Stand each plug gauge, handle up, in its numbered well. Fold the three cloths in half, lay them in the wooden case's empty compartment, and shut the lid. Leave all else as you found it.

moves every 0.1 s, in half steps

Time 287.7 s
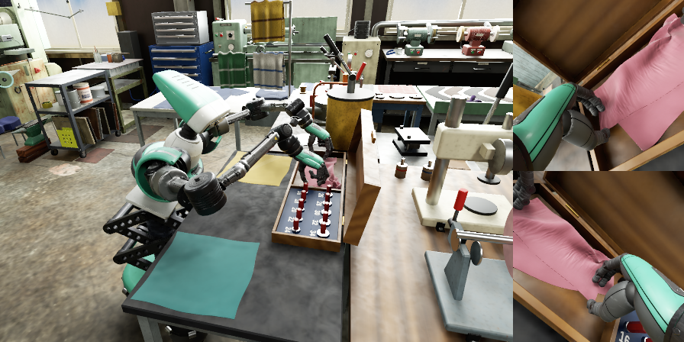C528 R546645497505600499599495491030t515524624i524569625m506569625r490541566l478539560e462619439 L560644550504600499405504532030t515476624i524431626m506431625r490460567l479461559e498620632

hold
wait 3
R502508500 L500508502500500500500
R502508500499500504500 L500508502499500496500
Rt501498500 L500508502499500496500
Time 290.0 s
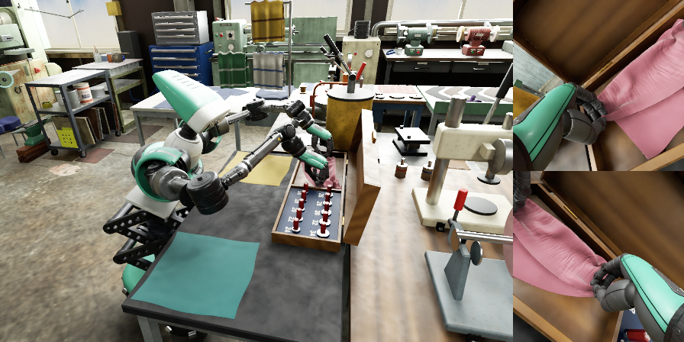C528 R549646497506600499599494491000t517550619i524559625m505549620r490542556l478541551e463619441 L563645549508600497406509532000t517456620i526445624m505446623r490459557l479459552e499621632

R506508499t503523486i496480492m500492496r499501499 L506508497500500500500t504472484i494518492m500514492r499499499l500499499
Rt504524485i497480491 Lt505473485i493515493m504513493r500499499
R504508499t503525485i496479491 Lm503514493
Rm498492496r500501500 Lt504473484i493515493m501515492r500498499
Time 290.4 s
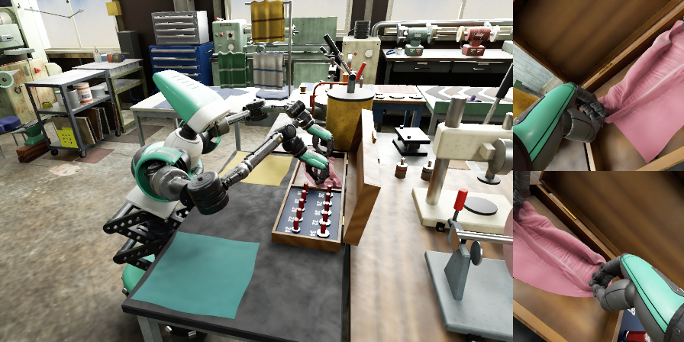C528 R550646496506600499599494490000t519551619i528556624m507548620r489543556l478542551e463619441 L564645548509600497406509532000t514453620i522445624m505446623r490458556l478458551e499621632

Rt502524485i492482492 Li498519491
Rt502522486i491485494m499492496 Lt506473484i498520491m499516491
Rt502511493i494491496m500495498 L502508502
Rt502507496
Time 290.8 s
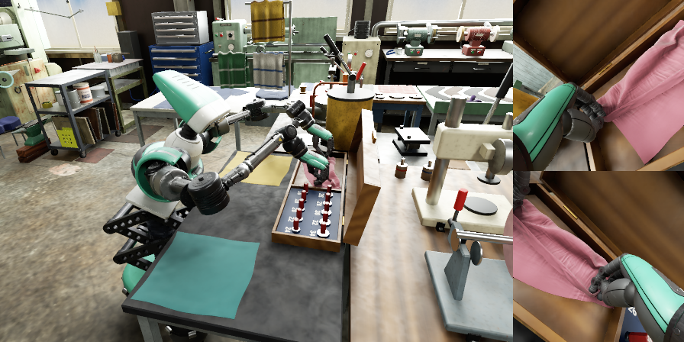C528 R550646497506600499599494491000t516567611i523546621m505541617r490543556l478542551e464619441 L564645548509600497406510532000t514453620i521445625m504448623r490457556l478458551e499621632

Ri497492496 Lt506472484
Ri498490495
hold
Lt506472483m501515491
Li498521490
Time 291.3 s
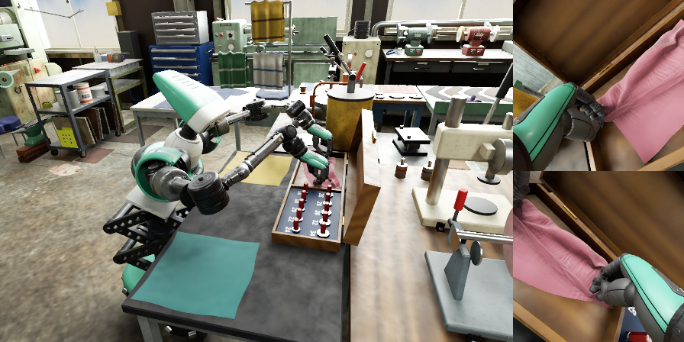C528 R550646496506600499599494491000t516568611i522546621m505540617r490543556l478542551e464619441 L564645548509600497406510532000t514453621i521445625m505448623r490457556l478458551e499621632

R500500500 L502508502
R500496500 L500504502
L500502500
Lt505471483
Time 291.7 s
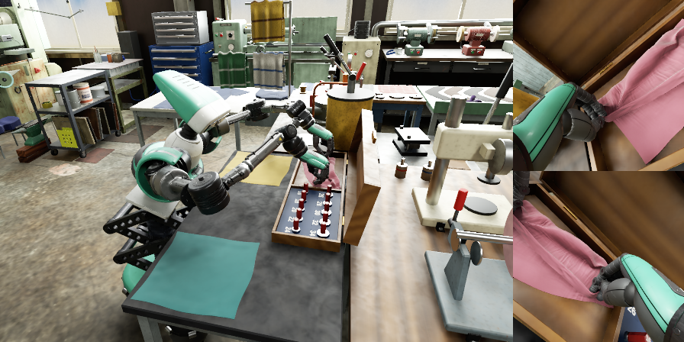C528 R550646496505600499599494491000t516568611i522546621m505540617r490543556l478542551e464619441 L564645548509600497406509532000t515453621i523445625m505447624r490457556l478458551e499621632

L500500500
hold
L500500500m499516490
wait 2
Lt505471482
R500498500 L500498500
R500494500 L498494500
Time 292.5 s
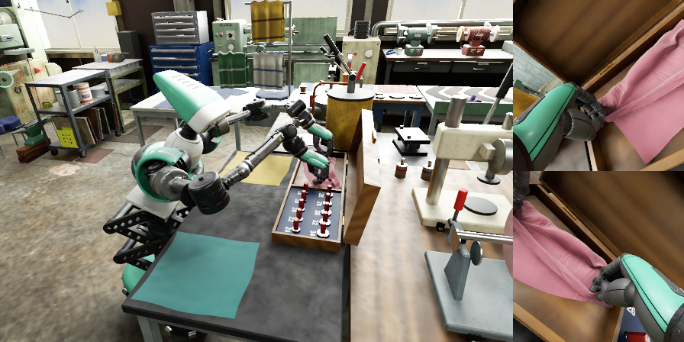C528 R550646496505600499599494491000t516568611i522546621m505540617r490543556l478542551e464619441 L564644548508600497406509532000t515453621i523445625m506447624r490457556l478458551e499621632

R500488500 L498488500
R498484500 L498484500
R498478500 L496478501
R500476500 L496476501
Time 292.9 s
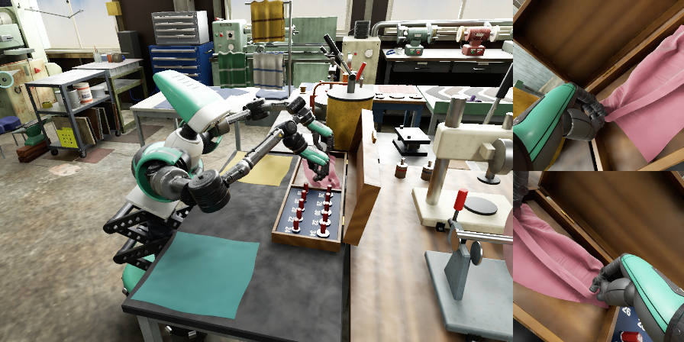C528 R550642496505600499599494490000t516568611i522546621m505540617r490543556l478542551e464618441 L563640549508600497406509532000t515453621i523445625m506447624r490457556l478458551e499620631

R500474500 L496474501
R498474500 L496476501
R500474500 L496476501
R500476500 L496476501
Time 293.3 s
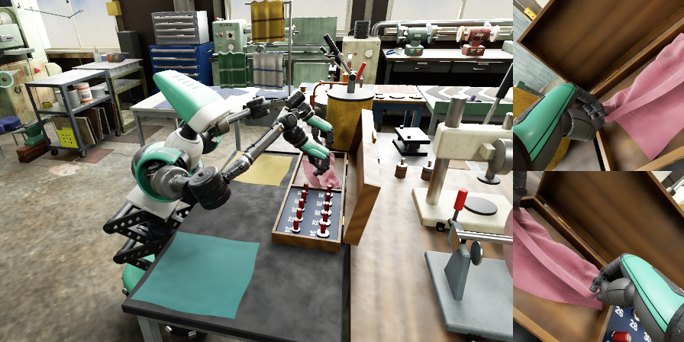C528 R550636496505600499599494491000t516568611i522546621m505540617r490543556l478542551e464616443 L563635549508600497406509532000t515453621i523445625m506447624r490457556l478458551e499618630

R500476500 L496476501
R500476500 L496476501
R500478500 L498480500
R498484500 L498484500
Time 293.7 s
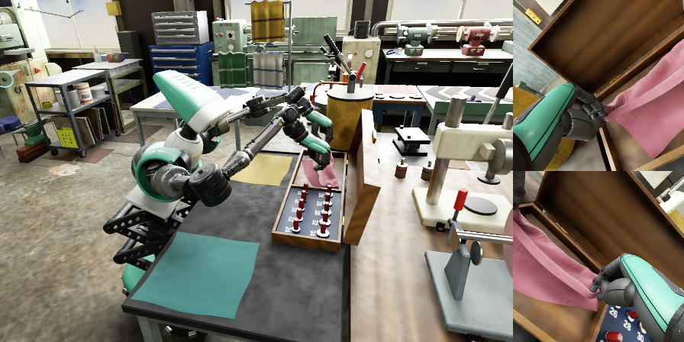C528 R550632496506600499599494491000t516568611i522546621m505540617r490543556l478542551e465614444 L562631549508600497406509532000t515453621i523445625m506447624r490457556l478458551e499616629

R498490500 L498488500
R500492500 L498492500
hold
hold
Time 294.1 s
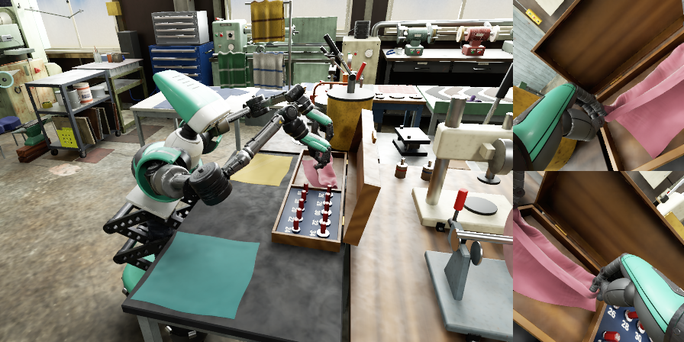C528 R550630496505600499599494491000t516568611i522546621m505540617r490543556l478542551e465614444 L562630549508600497406509532000t515453621i523445625m506447624r490457556l478458551e498616629

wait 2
R498496500 L498494500
R496490499500500498500 L498490498500500498500
R493482497499502496500 L496482499500502498500
R491476495 L493476497499502496500
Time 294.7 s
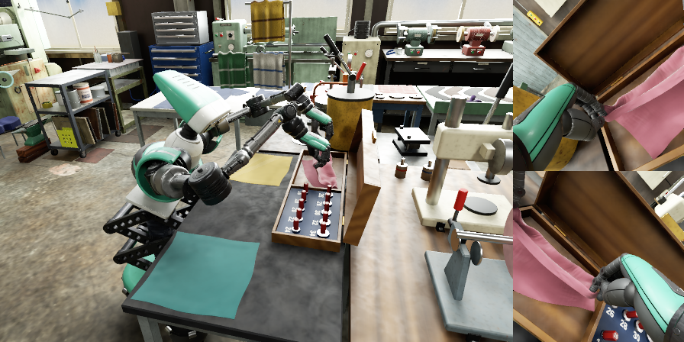C528 R549629496507600498599493490000t516568611i522546621m505540617r490543556l478542551e464613444 L562628549509600497406510532000t515453621i523445625m506447624r490457556l478458551e498615629

R491468495499502496500e490482500 L493468497499502496500e494486501
R489464494497502494500 L493464497499504496500e494480501
R487458492497504494500 L491458497499504496500
R484454490499504494500 L489454498499504494500
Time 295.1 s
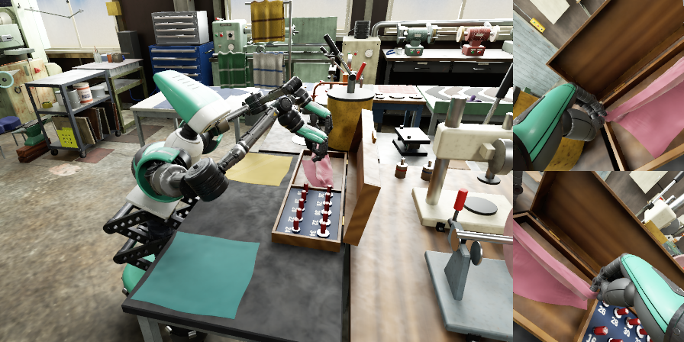C528 R547621495510599497599490488000t516568611i522546621m505540617r490543556l478542551e462609444 L560620548512599496407513535000t515453621i523445625m506447624r490457556l478458551e497611628

R485452492499502492500 L489450498499504494500
R485452492499502492500 L489450498499504494500i496521490
R483450495497504492500 L486450498499504494500
R481452497497502492500 L484452501499502492500
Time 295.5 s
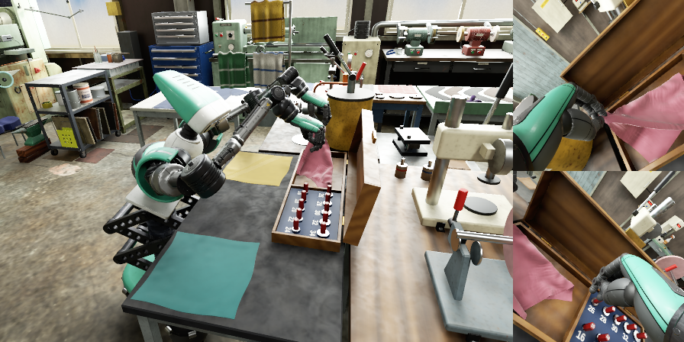C528 R544611493516599495598484486000t516568611i522546621m505540617r490543556l478542551e460606444 L558610548517599495409517537000t515453621i523445625m506447624r490457556l478458551e496608627

R482452501498502490500t502500501i499494497m500501501r500501498l500501498 L484452501496502490500m498517490
R482452501498502490500t500494505i500497498m500505503 L482452503496502490500
R480452503496500490500t499487509i501501500m500508505r500501498e486478502 L481454505499500492500e489480506
R479452506496500490500t497481511i501505501m500510505r500501498l500501498 L481454505498500490500i495521490e487478506
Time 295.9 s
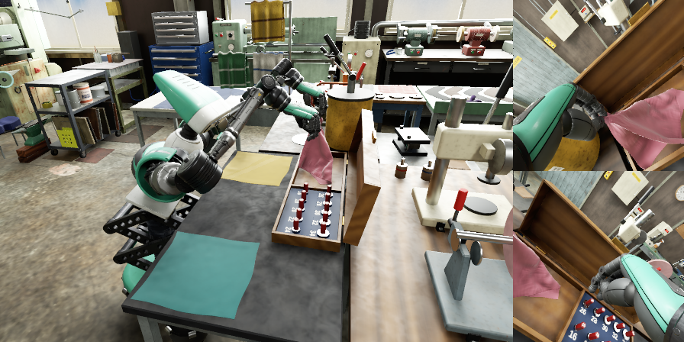C528 R541602493522597494596478486000t517567612i524546621m505541618r490544554l478543550e458603444 L555601548522597493410523538000t515453621i523445625m507448624r490457556l478458551e495605628

R479454506496500490500t496477512i502506502m500512506r500500499l500500499 L478454504496500490500t505470482
R481460505498500490500t496477512i502505501r500499502l501499502 L481458505496500490500
R485464505499500492500t495478511r500498504l501498504 L485464505499500492500i493520491
R486468502499500494500m499508503r500498505l501498505 L487470504499500494500m498517490
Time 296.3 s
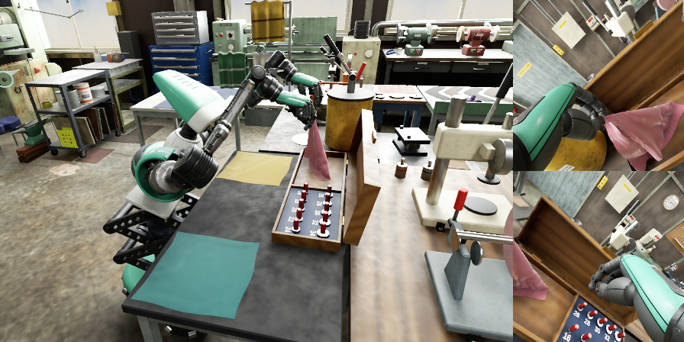C528 R537592494529595492594470486000t517560619i526551622m505547621r490543556l478542551e456600444 L551591549530595492412531537000t516454621i526447625m507448624r490457556l478458551e493602629

R488472504497500494500t495485505i501501501m499505503r500499504 L488474504497500494500t505469481
R490478504497500494500t495486505 L490478504i494521490
R492486503t495487504i501500501m500504503l501500501 L494484501499500496500
R494490501500500498500i501501501r500500501 L496490501
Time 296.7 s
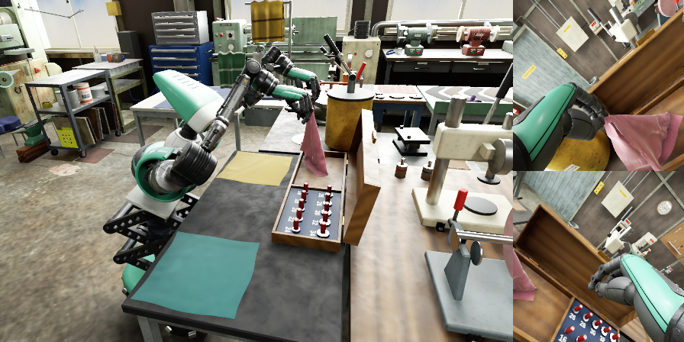C528 R535587495532594490593467487000t516557621i526551623m504547621r490542560l478541554e456598445 L549587550533594491413534537000t515454622i525447626m505449624r490457556l478458551e492600629

Rl500499501
Rt495488504r500499502l500499502 L498498500
Rt495488504i501501500r500499502
Rr500499502l501500502
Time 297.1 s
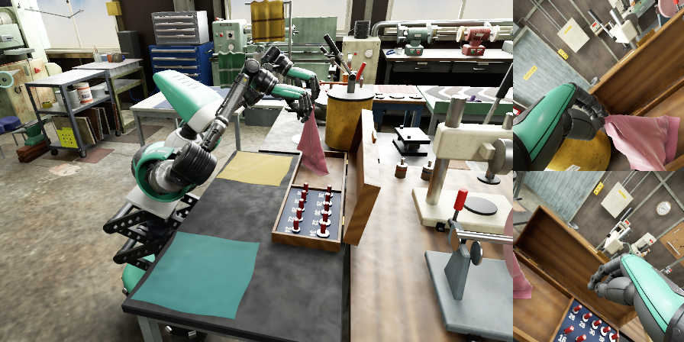C528 R535587495533594490593466487000t516557621i527551623m505547621r490541562l478540556e456598445 L549586550533594491413534537000t515454622i525448626m505449624r490457556l478458551e492600629

Rt494488503
Ri501501501r500500501
hold
hold
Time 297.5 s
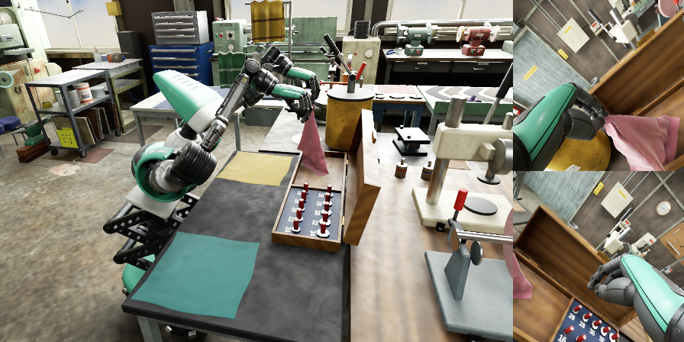C528 R535587495533594490593466487000t516556621i528551624m505546621r490541563l479540557e456598445 L549586550533594491413534537000t515454622i525448626m505449624r490457556l478458551e492600629

Rt494490503m500504503r500500499l500500499
hold
Rm500505503r500500498
Rl500500499
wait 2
R498500498502500500500i501500500m499505503 L498498498
R496500499504502499500t494485504i501506501m499510503 L497496496t504473486i494517492m500513492
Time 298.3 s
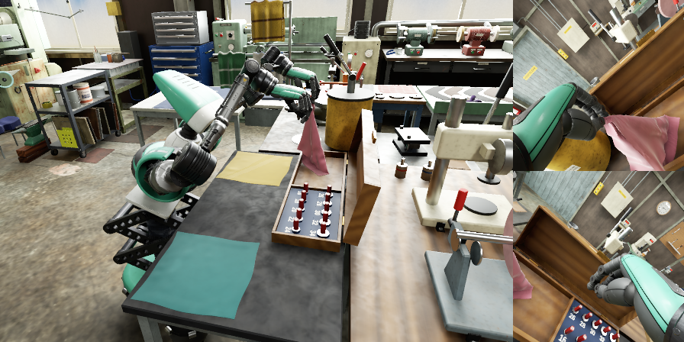C528 R534587495533594491593466486000t516555621i528550624m504546621r490541561l479540555e455598445 L549586549533594491413534537000t515454622i525448626m505449624r490457556l478458551e492600629

R495502497506504499500t495475505i502518502m499523505r500500502l500500502 L497494492t504477489i495515493m500511494
R493504495506506497500t495464505i501528501m499534504r500500504l500499504 L496494490498500498500t503481491i494512495m500510495
R491506493508506497500t496464502i500523500m498529502r500500504 L496494487t502483492i494510495m500509495
R489506492510508496500t499477499i499516499m501517499l500500502 L493494485500502498500t502485493i496511495m499509495
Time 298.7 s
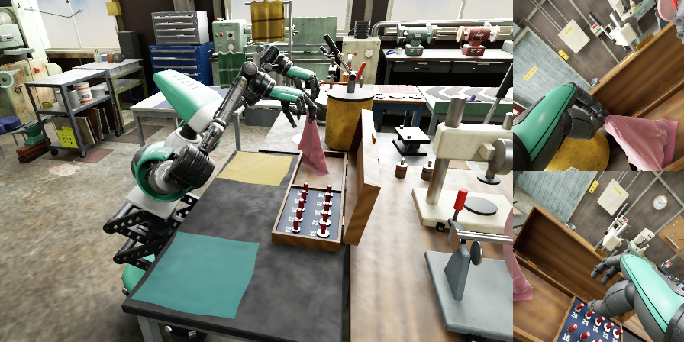C528 R533588494535594495592465480045t511518626i529578625m503579625r490540565l478539559e454599443 L548585547534594490414535536000t515453622i525447626m505449624r490457556l478458551e492599628

R488508490514510498500t501488499i498507500r500500502 L493490483500502498500t503486494i497512495m501508496
R486510490514512498500i497503500m503502500 L493488481498500498500t502487495i496511496
R484510490515512495500t502499499i497501500 L492488477497500496500t502488495m499507496
R482510489517514495500 L490488473
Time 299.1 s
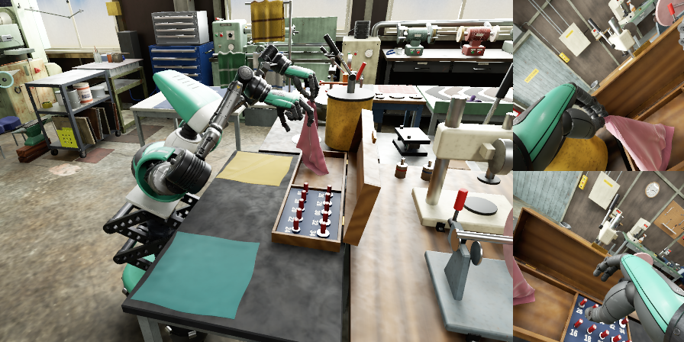C528 R530590492537593502588465469056t513511625i526582625m506583625r490540566l478539559e452601440 L547583543536593489415537537000t515454622i525447626m506448625r490457556l478458551e492598625

R480512487519514495500i498500500e476510480 L490488473497502496500e497486484
R479514485519514495500t501500500 L489486471
R477514486519516495500t501500500 L490486473497500496500
R480514487519516495500 L489486471497500496500t502489495
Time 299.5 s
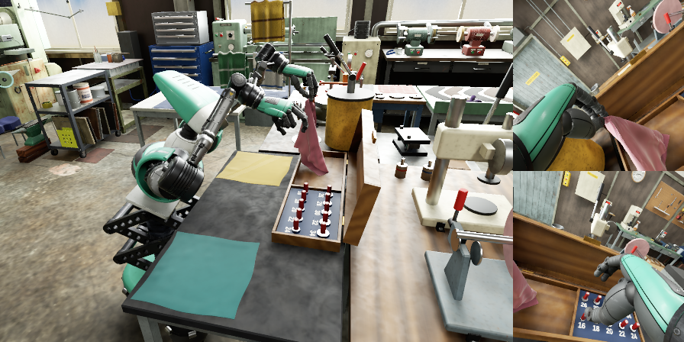C528 R526593489542590511582467454056t514511625i524582625m506583625r490540566l478539559e447604435 L544580536537592487416540537000t514454622i524447626m505449625r490457556l478458551e492595621

R480514487519516495500t501500500i499499501m501499500 L489486471497500496500
R480514487519516495500 L489486471497502496500
R480514487519514495500 L489486471497502496500
R480514487519514495500 L489486471497500496500
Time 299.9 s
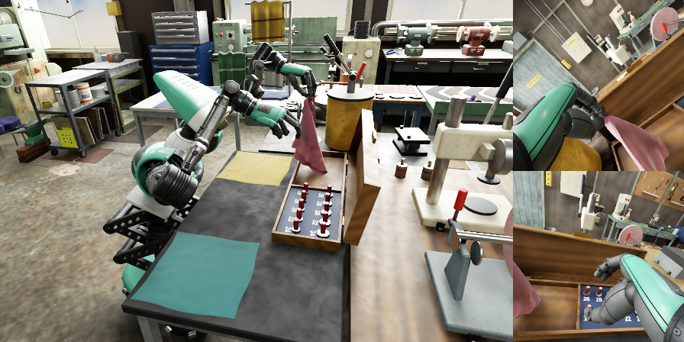C528 R522596487548586519575471440055t514511625i523582626m507582625r490540566l478539559e444608432 L542577530539591485417542537000t514454622i524447626m505449624r490457556l478458551e492594617

R479514485519516495500 L489486471497500496500
R479514485519516495500 L489486471497502496500
R480514487519516495500 L490486473497502496500
R480516487519514495500 L490486473497500496500
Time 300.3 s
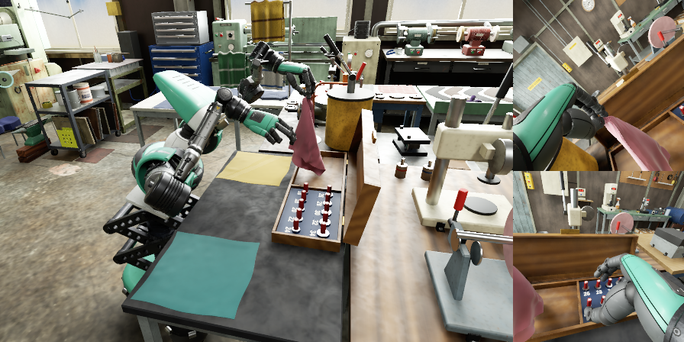C528 R519599484553581524567477430055t514511625i523581626m507582625r490540566l478539559e439611428 L540575525541590483418544537000t514454622i524447626m505449624r490457556l478458551e491592612

R480514487519514495500 L489486471497500496500e490484479
R480514487519516495500 L489486469
R480514489519516495500 L490486473497502496500
R480514489518514497500 L490486475
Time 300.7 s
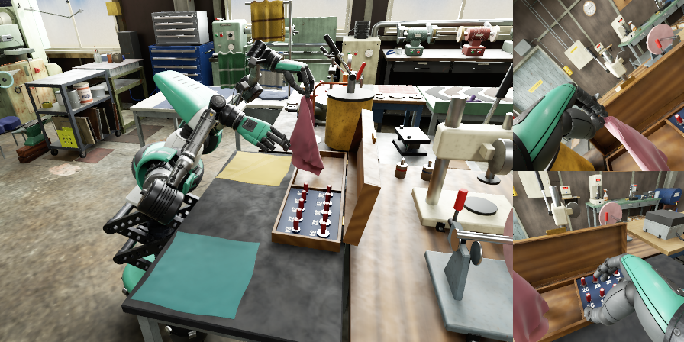C528 R514602482561574529556486419055t514511625i523581626m507582625r490540566l478539559e435615426 L538572518543588481420547536000t514454622i524447626m505449624r490457556l478458551e490589607

R482512491516512497500e476508490 L490488477497500496500m500507497
R484512490515512495500 L490490477497500496500
R484510490513510496500 L492490479
R487510492512510498500 L495492483498500498500i497510496
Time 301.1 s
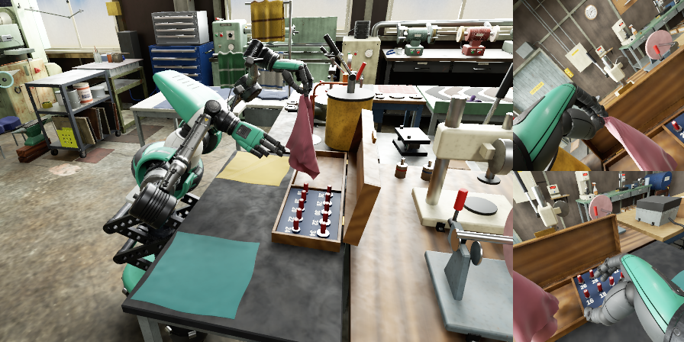C528 R511605480565568532549494413055t514511625i523581626m507582625r490540566l478539559e430617424 L537570513544587480420549536000t514454622i524447626m505449625r490457556l478458551e489587603

R491508493512508498500 L496492487
R491506495510506496500 L494492487
R491504495508506497500 L494494489500502498500
R491502497506506499500 L497494492
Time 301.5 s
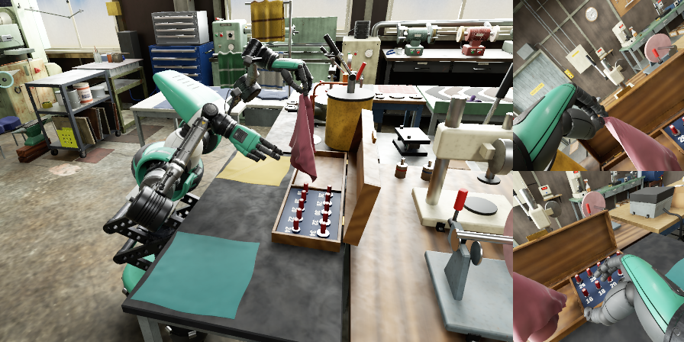C528 R509606478569565533544499410055t514511625i523581626m507582625r490540566l478539559e427619423 L536569510545587479421550536000t514454622i524447626m505449625r490457556l478458551e488587601

R496502499504504499500 L497496494
R498502498
R498500498502500500500
hold
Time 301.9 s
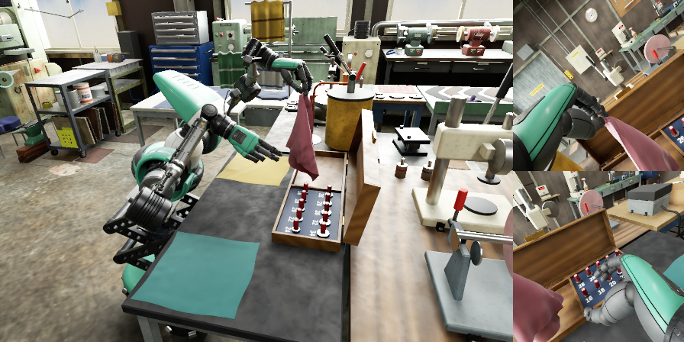C528 R509606478569564534543500410055t514511625i523581626m507582625r490540566l478539559e427619423 L535568510545587479421550536000t514454622i524447626m505449625r490457556l478458551e488587600

hold
hold
hold
hold
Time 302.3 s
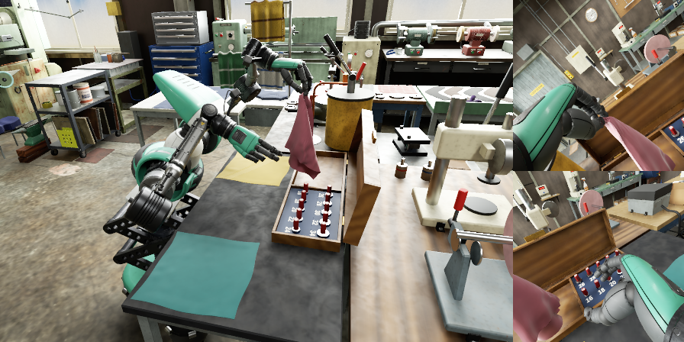C528 R509606478569564534543500410055t514511625i523581626m507582625r490540566l478539559e427619423 L535568510545587479421550536000t514454622i524447626m505449625r490457556l478458551e488587600

hold
hold
hold
hold
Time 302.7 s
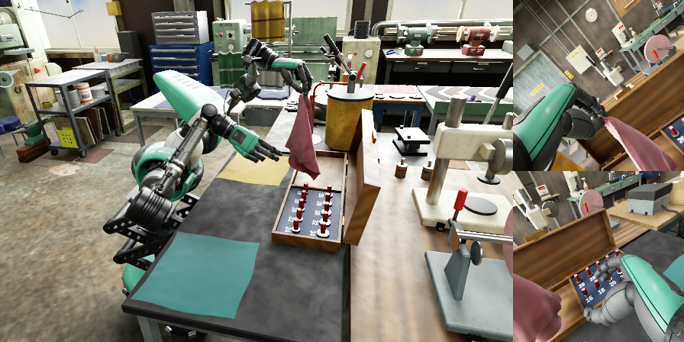C528 R509606478569564534543500410055t514511625i523581626m507582625r490540566l478539559e427619423 L535568510545587479421550536000t514454622i524447626m505449625r490457556l478458551e488587600

hold
hold
hold
hold
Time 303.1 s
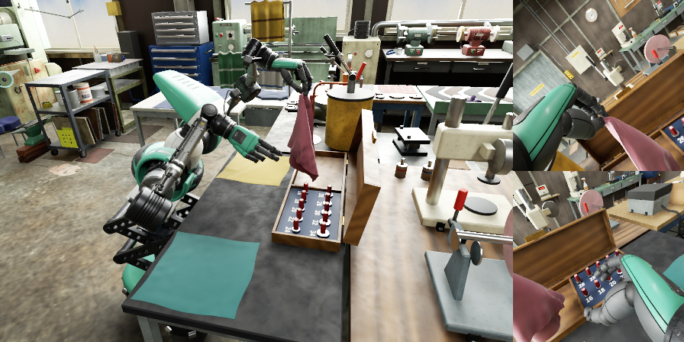C528 R509606478569564534543500410055t514511625i523581626m507582625r490540566l478539559e427619423 L535568510545587479421550536000t514454622i524447626m505449625r490457556l478458551e488587600

hold
hold
hold
hold
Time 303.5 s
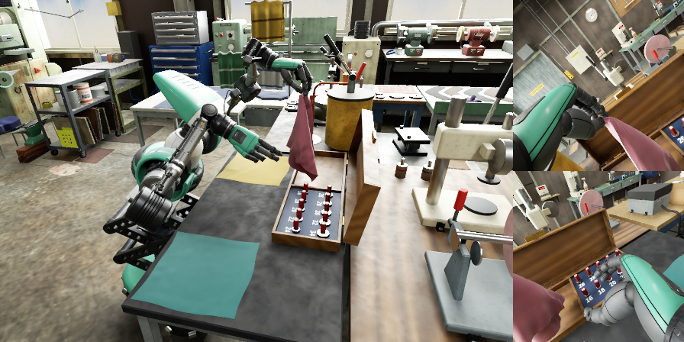C528 R509606478569564534544500410055t514511625i523581626m507582625r490540566l478539559e427619423 L535568510545587479421550536000t514454622i524447626m505449625r490457556l478458551e488587600

hold
hold
hold
hold
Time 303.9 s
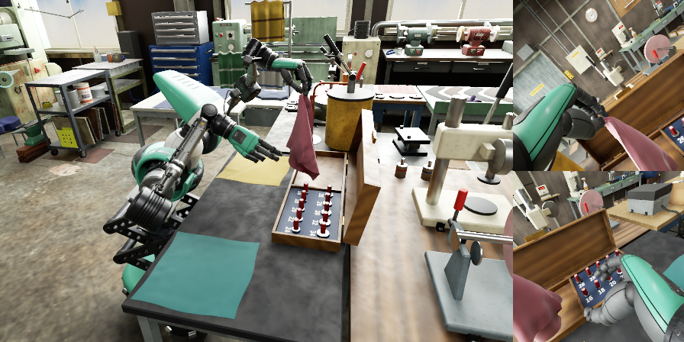C528 R509606478569564534544500410055t514511625i523581626m507582625r490540566l478539559e427619423 L535568510545587479421550536000t514454622i524447626m505449625r490457556l478458551e488587600

hold
hold
hold
hold
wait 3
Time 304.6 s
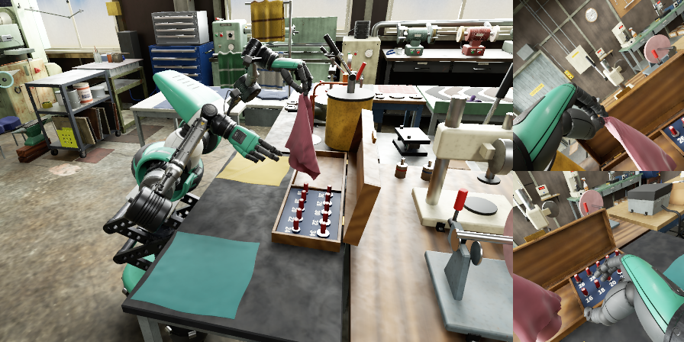C528 R509606478569564534543500410055t514511625i523581626m507582625r490540566l478539559e427619423 L535568510545587479421550536000t514454622i524447626m505449625r490457556l478458551e488587600

hold
hold
hold
hold
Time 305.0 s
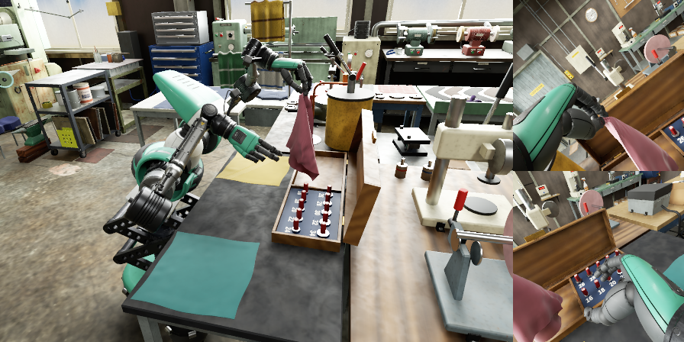C528 R509606478569564534543500410055t514511625i523581626m507582625r490540566l478539559e427619423 L535568510545587479421550536000t514454622i524447626m505449625r490457556l478458551e488587600

hold
hold
hold
hold
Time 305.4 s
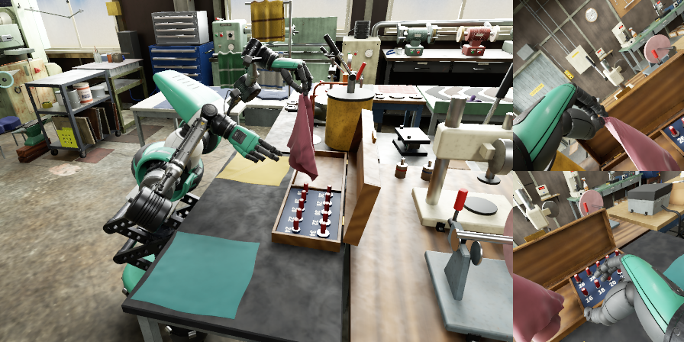C528 R509606478569564534543500410055t514511625i523581626m507582625r490540566l478539559e427619423 L535568510545587479421550536000t514454622i524447626m505449625r490457556l478458551e488587600

hold
hold
hold
hold
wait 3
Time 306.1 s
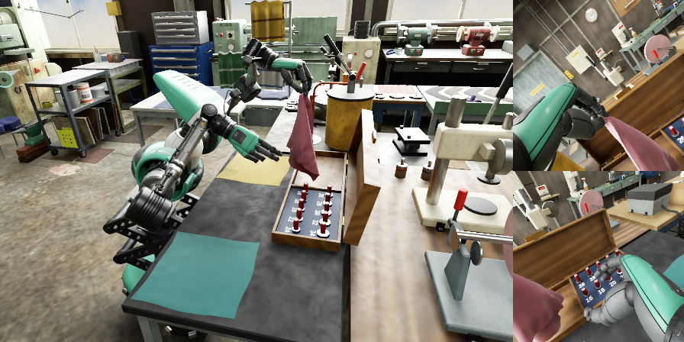C528 R509606478569564534543500410055t514511625i523581626m507582625r490540566l478539559e427619423 L535568510545587479421550536000t514454622i524447626m505449625r490457556l478458551e488587600

hold
hold
hold
hold
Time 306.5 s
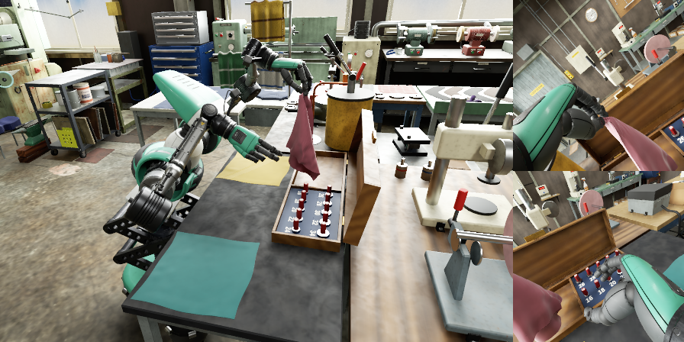C528 R509606478569564534543500410055t514511625i523581626m507582625r490540566l478539559e427619423 L535568510545587479421550536000t514454622i524447626m505449625r490457556l478458551e488587600

hold
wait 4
L500496500500496498500
L500492502500494498500
L499488504500490498500
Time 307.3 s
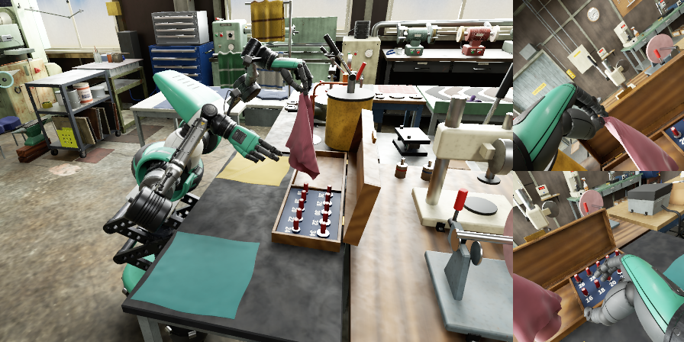C528 R509606478569564534543500410055t514511625i523581626m507582625r490540566l478539559e427619423 L536568510546586480421550534000t514454622i524447626m505449625r490457556l478458551e487586599

L501484506499484496500
L501480506499480494500
L501478506499478494500
L501478508499478496500e489494471
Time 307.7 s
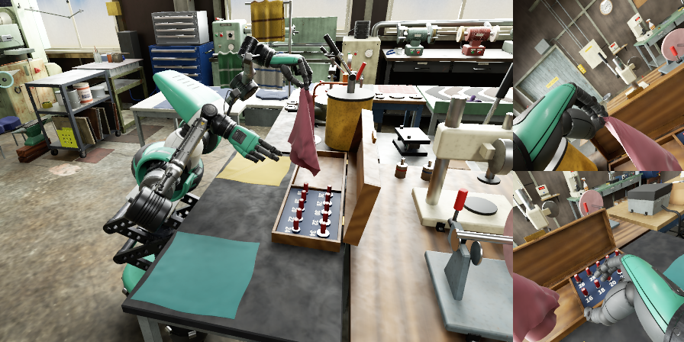C528 R509606478569564534543500410055t514511625i523581626m507582625r490540566l478539559e427619423 L536564511551585486419553523000t514454622i524447626m505449625r490457556l478458551e484583596

L501480508499478496500
L503480508499478494500
L501480508499480494500
R498500500 L501482506499482496500
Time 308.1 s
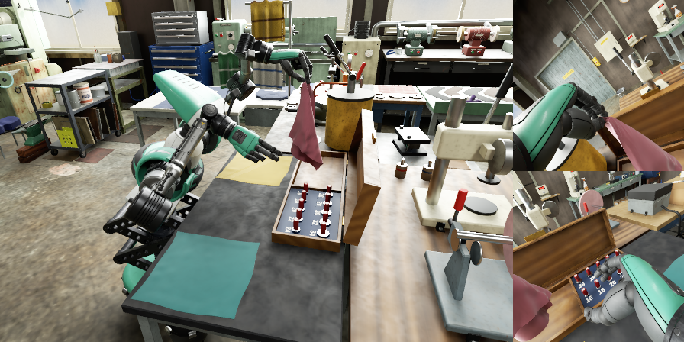C528 R509606478569564534543500410055t514511625i523581626m507582625r490540566l478539559e427619423 L537560513556583494418556510000t515454622i524447626m505450625r490457556l478458551e481581590

L501484506499484496500
L501488504499488496500
L500492502500492498500
hold
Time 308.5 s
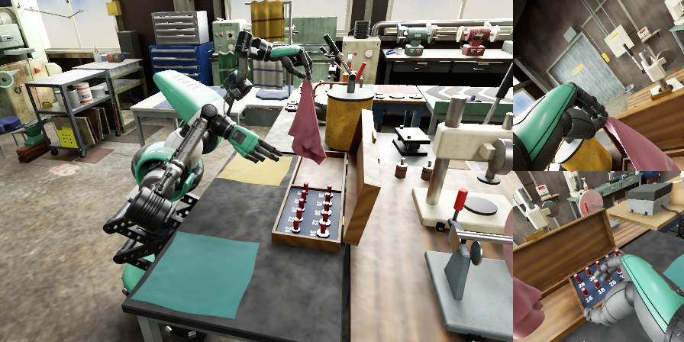C528 R509607478569564534543500410055t514511625i523581626m507582625r490540566l478539559e427619423 L537557514558582498418558502000t515454623i524447626m505450624r490457556l478458551e479580586

hold
hold
hold
hold
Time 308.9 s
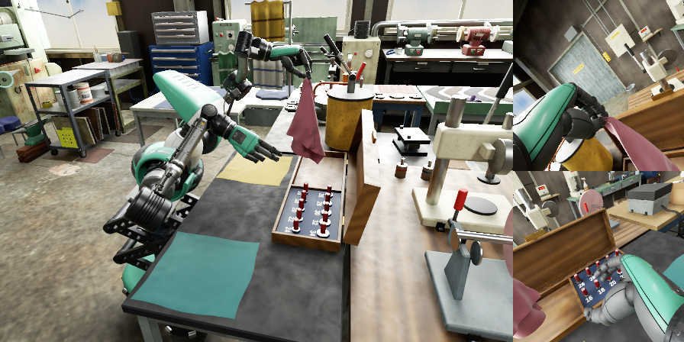C528 R509607478569564534543500410055t514511625i523581626m507582625r490540566l478539559e427619423 L537557514558582499418558502000t515454623i524447626m505450624r490457556l478458551e479580586

hold
hold
hold
hold
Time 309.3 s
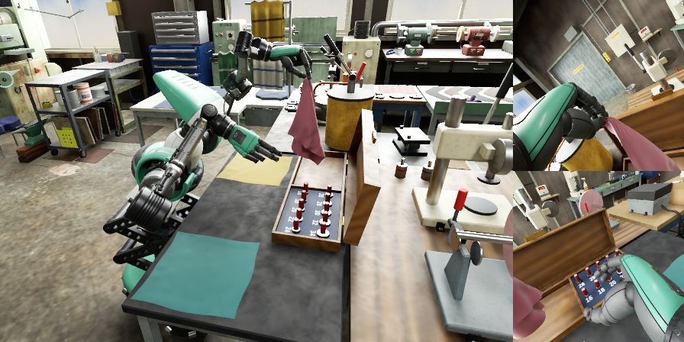C528 R509607478569564534543500410055t514511625i523581626m507582625r490540566l478539559e427619423 L537557514558582499418558502000t515454623i524447626m505450624r490457556l478458551e479580586

hold
hold
hold
hold
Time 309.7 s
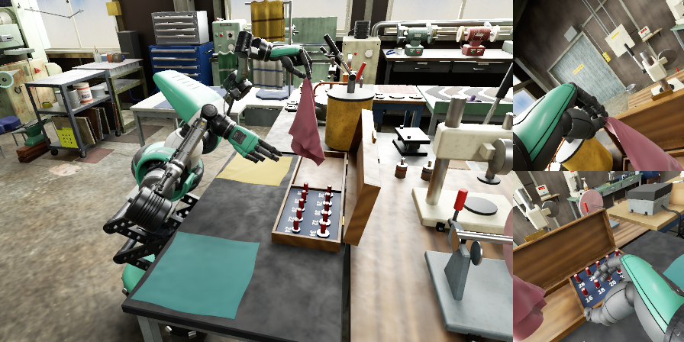C528 R509607478569564534543500410055t514511625i523581626m507582625r490540566l478539559e427619423 L538557514558582499418558502000t515454623i524447626m505450624r490457556l478458551e479580586

hold
R501498506500502500500t501501500i500499500m500499500
R502496514500504500500t501502500l501500500
R504496524498506500500t501508499i500496499m499496499r500500498l501500499
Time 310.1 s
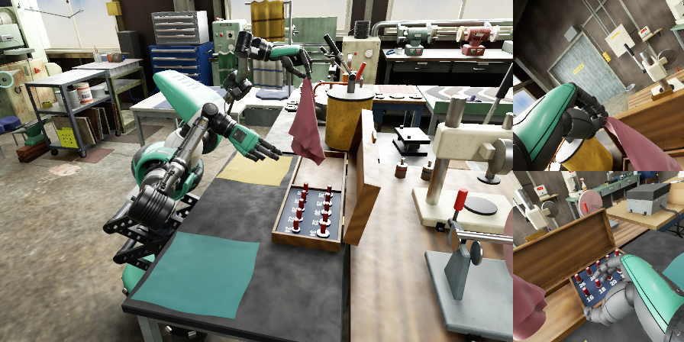C528 R509606480570564532542500409053t515513625i523581626m507581625r490540566l479539559e428618423 L537557514558582499418558502000t515454623i524447626m505450624r490457556l478458551e479580586

R503494532498508500500t500501500i500499500m500499500r499500500l501500500
R505492542500512502500t500507500i500496500m500496500r500500499
R508492547500514502500t500498500i500501500m500500501r500500501l500500501
R509492553498514502500e557452539
